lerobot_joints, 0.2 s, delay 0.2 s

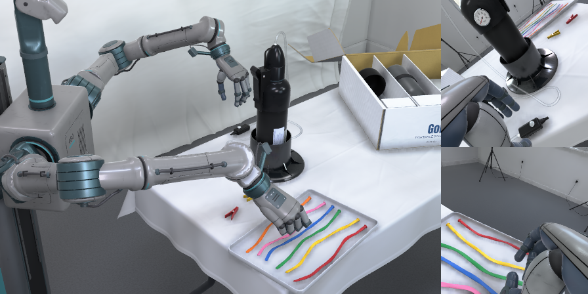R joints 124 37 54 84 72 59 -107, 698 -164 81, 16 37 -91, 85 -52 -6, 4, tips 17 31 104, 18 64 105, 6 37 87, -9 31 78, -18 32 70. L joints 146 92 54 101 -44 -90 4, 485 390 110, -1 -4 -100, -82 57 -2, 43, tips 15 -18 122, 21 -77 123, 4 -77 123, -12 -78 120, -27 -80 107. Torso joints 567. Camera 694 -1348 1007, -12 85 -52, 99 14 1
{"right_j1.pos": 124.0, "right_j2.pos": 37.3, "right_j3.pos": 53.5, "right_j4.pos": 84.1, "right_j5.pos": 72.0, "right_j6.pos": 58.8, "right_j7.pos": -106.7, "right_grip.pos": 4, "right_thumb_x.pos": 17.3, "right_thumb_y.pos": 31.5, "right_thumb_z.pos": 104.4, "right_index_x.pos": 18.2, "right_index_y.pos": 64.5, "right_index_z.pos": 105.1, "right_middle_x.pos": 6.1, "right_middle_y.pos": 36.5, "right_middle_z.pos": 86.9, "right_ring_x.pos": -8.6, "right_ring_y.pos": 31.2, "right_ring_z.pos": 78.5, "right_little_x.pos": -18.4, "right_little_y.pos": 32.0, "right_little_z.pos": 70.4, "left_j1.pos": 146.5, "left_j2.pos": 92.2, "left_j3.pos": 53.8, "left_j4.pos": 101.4, "left_j5.pos": -44.1, "left_j6.pos": -90.5, "left_j7.pos": 4.3, "left_grip.pos": 47, "left_thumb_x.pos": 14.9, "left_thumb_y.pos": -18.4, "left_thumb_z.pos": 121.6, "left_index_x.pos": 21.2, "left_index_y.pos": -76.8, "left_index_z.pos": 122.9, "left_middle_x.pos": 4.1, "left_middle_y.pos": -76.7, "left_middle_z.pos": 122.5, "left_ring_x.pos": -12.4, "left_ring_y.pos": -77.8, "left_ring_z.pos": 119.7, "left_little_x.pos": -27.4, "left_little_y.pos": -79.6, "left_little_z.pos": 106.9, "t1.pos": 567.2}

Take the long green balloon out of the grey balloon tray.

{"right_j1.pos": 118.6, "right_j2.pos": 33.9, "right_j3.pos": 53.6, "right_j4.pos": 79.7, "right_j5.pos": 71.0, "right_j6.pos": 55.0, "right_j7.pos": -103.8, "right_grip.pos": 5, "right_thumb_x.pos": 17.3, "right_thumb_y.pos": 31.3, "right_thumb_z.pos": 104.4, "right_index_x.pos": 17.5, "right_index_y.pos": 64.8, "right_index_z.pos": 105.0, "right_middle_x.pos": 6.1, "right_middle_y.pos": 36.6, "right_middle_z.pos": 87.0, "right_ring_x.pos": -8.6, "right_ring_y.pos": 31.1, "right_ring_z.pos": 78.3, "right_little_x.pos": -18.1, "right_little_y.pos": 32.0, "right_little_z.pos": 70.5, "left_j1.pos": 140.4, "left_j2.pos": 84.1, "left_j3.pos": 48.2, "left_j4.pos": 93.7, "left_j5.pos": -41.3, "left_j6.pos": -79.5, "left_j7.pos": -9.8, "left_grip.pos": 47, "left_thumb_x.pos": 14.7, "left_thumb_y.pos": -18.2, "left_thumb_z.pos": 121.4, "left_index_x.pos": 21.2, "left_index_y.pos": -76.9, "left_index_z.pos": 122.8, "left_middle_x.pos": 4.1, "left_middle_y.pos": -76.8, "left_middle_z.pos": 122.6, "left_ring_x.pos": -12.5, "left_ring_y.pos": -77.6, "left_ring_z.pos": 119.7, "left_little_x.pos": -27.2, "left_little_y.pos": -79.5, "left_little_z.pos": 107.2, "t1.pos": 567.2}
